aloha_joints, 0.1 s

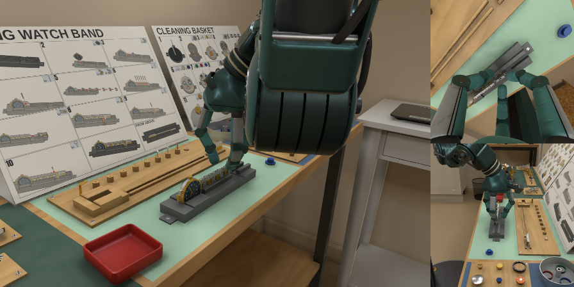R joints 80 12 99 39 -98 113, 216 -358 55, 0 0 -100, -100 3 0, 25, tips 0 -25 155, 16 9 152, -16 9 153. Torso joints 778. Base. Camera 88 206 295, 25 -90 -35, -96 -28 3
[1.390, 0.206, 1.726, 0.689, -1.714, 1.964, 0.17, 0.000, -0.025, 0.155, 0.016, 0.009, 0.152, -0.016, 0.009, 0.153, 0.778, 0.000, 0.000, 0.000]

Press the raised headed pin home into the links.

[1.392, 0.240, 1.630, 0.704, -1.732, 1.845, 0.15, 0.000, -0.019, 0.153, 0.016, 0.010, 0.152, -0.016, 0.010, 0.153, 0.779, 0.000, 0.000, 0.000]
